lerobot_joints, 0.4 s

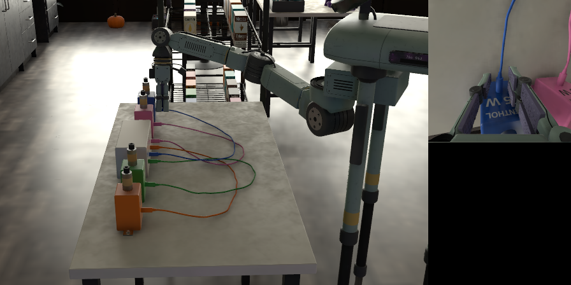R joints 36 99 -81 50 104 -104 -12, 860 -75 53, -9 20 -98, -50 84 22, 30. Torso joints 581. Base. Camera -204 1655 793, 41 -82 -40, -90 -44 0
{"j1.pos": 36.0, "j2.pos": 99.1, "j3.pos": -80.8, "j4.pos": 50.1, "j5.pos": 104.0, "j6.pos": -104.3, "j7.pos": -12.5, "grip.pos": 25, "t1.pos": 581.2, "forward.pos": 0.0, "left.pos": 0.0, "turn_left.pos": 0.0}

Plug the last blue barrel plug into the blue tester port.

{"j1.pos": 38.4, "j2.pos": 101.5, "j3.pos": -80.9, "j4.pos": 52.2, "j5.pos": 106.2, "j6.pos": -105.5, "j7.pos": -12.1, "grip.pos": 25, "t1.pos": 581.3, "forward.pos": 0.0, "left.pos": 0.0, "turn_left.pos": 0.0}
